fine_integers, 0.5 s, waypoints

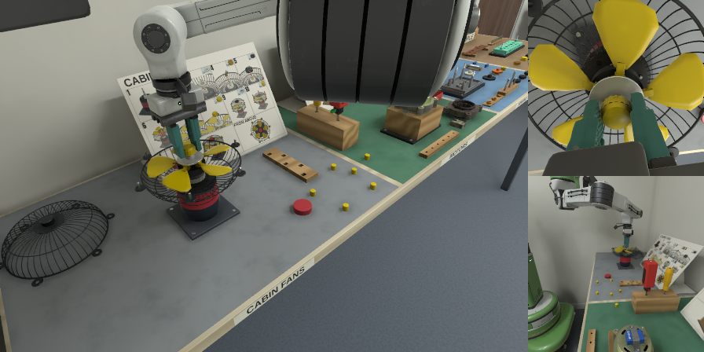R 750 -15 183, 1 0 -100, 2 -100 0, 29. Base. Camera 175 215 531, 65 -48 -59, -63 -78 -7
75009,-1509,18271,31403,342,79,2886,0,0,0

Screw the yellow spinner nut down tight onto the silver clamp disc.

74932,-1479,18363,27197,-15651,53,1771,28,29,0
